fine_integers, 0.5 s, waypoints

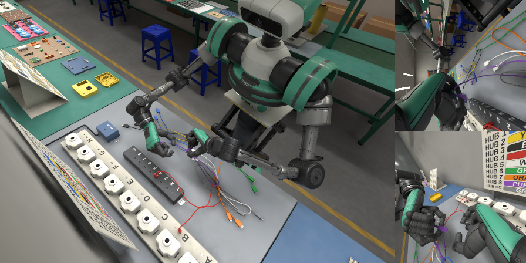R 474 1 151, -56 60 -57, 73 68 0, 12, tips 17 28 106, 17 66 108, 7 43 74, -10 40 66, -21 39 60. L 437 30 152, 54 -48 -69, 67 74 1, 2, tips 18 -34 106, 19 -57 109, 6 -45 63, -10 -42 56, -22 -42 51. Base. Camera 748 404 796, -46 -49 -74, -77 64 6
47393,130,15069,-8789,-20384,-4636,1170,1711,2802,10636,1732,6608,10784,669,4338,7399,-995,4026,6578,-2144,3893,5960,43734,2965,15214,8490,22049,-3501,189,1804,-3399,10646,1866,-5676,10896,641,-4499,6282,-1018,-4249,5617,-2186,-4153,5142,0,0,0

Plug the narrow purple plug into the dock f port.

47350,131,15046,-8783,-20385,-4639,1194,1714,2794,10637,1716,6583,10772,669,4343,7415,-999,4019,6540,-2080,3898,5889,43723,2956,15211,8492,22047,-3508,0,2050,-5393,9394,2335,-3465,9178,645,-4424,6263,-1064,-4202,5662,-2128,-4073,5162,2,3,1
